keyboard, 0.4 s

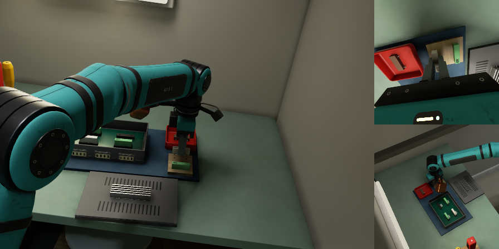R 59 601 915, -1 100 0, 2 0 -100, 11. Camera 653, 6 49 87, 99 -12 0

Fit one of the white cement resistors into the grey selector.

> a62 r34 w26 x11
